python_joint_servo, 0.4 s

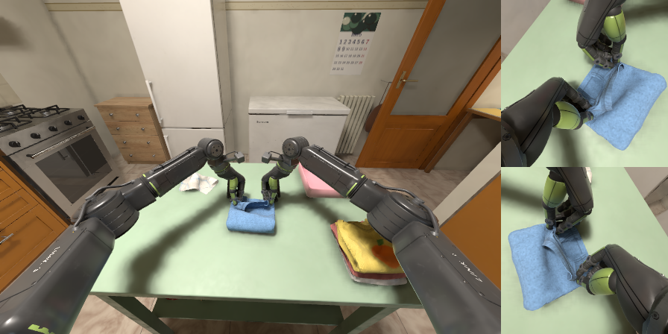R joints 76 19 -69 65 83 -85 12, 543 -62 844, -49 -4 -87, 71 56 -42, 0, tips 17 44 124, 24 56 125, 3 50 125, -12 46 121, -28 49 109. L joints 75 21 -68 67 84 -83 15, 540 64 842, -50 -2 -87, -73 55 40, 0, tips 16 -39 125, 22 -54 127, 3 -54 125, -13 -47 121, -28 -49 109. Torso joints 324. Base. Camera 112 2 1309, 81 2 -58, 2 -100 0
right.servo_j([1.331, 0.334, -1.199, 1.132, 1.443, -1.486, 0.210])
right.gripper.move(0.000)
right.move_thumb(0.017, 0.044, 0.124)
right.move_index(0.024, 0.056, 0.125)
right.move_middle(0.003, 0.050, 0.125)
right.move_ring(-0.012, 0.046, 0.121)
right.move_little(-0.028, 0.049, 0.109)
left.servo_j([1.313, 0.372, -1.192, 1.170, 1.466, -1.453, 0.255])
left.gripper.move(0.000)
left.move_thumb(0.016, -0.039, 0.125)
left.move_index(0.022, -0.054, 0.127)
left.move_middle(0.003, -0.054, 0.125)
left.move_ring(-0.013, -0.047, 0.121)
left.move_little(-0.028, -0.049, 0.109)
torso.move(0.324)
base.move(0.000, 0.000, 0.000)

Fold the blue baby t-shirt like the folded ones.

right.servo_j([1.336, 0.322, -1.198, 1.104, 1.443, -1.487, 0.195])
right.move_thumb(0.019, 0.072, 0.108)
right.move_index(0.020, 0.041, 0.118)
right.move_middle(0.004, 0.045, 0.121)
right.move_ring(-0.013, 0.052, 0.122)
right.move_little(-0.029, 0.053, 0.110)
left.servo_j([1.317, 0.360, -1.191, 1.142, 1.467, -1.454, 0.238])
left.move_thumb(0.019, -0.072, 0.108)
left.move_index(0.019, -0.034, 0.118)
left.move_middle(0.004, -0.048, 0.122)
left.move_ring(-0.013, -0.052, 0.122)
left.move_little(-0.029, -0.053, 0.110)
